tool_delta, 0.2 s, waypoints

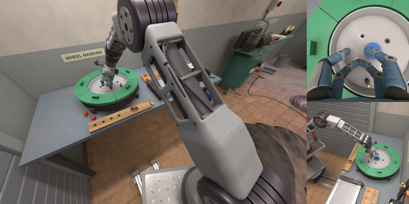R -320 420 589, -43 90 2, 5 0 100, 34, tips 18 -25 147, 18 25 147, -18 9 147, -18 -4 146. Base. Camera 551, 0 72 69, 100 0 0

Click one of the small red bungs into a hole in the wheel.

R498499505501500500501t500500500i500500500m500493497r500499501 B500500500
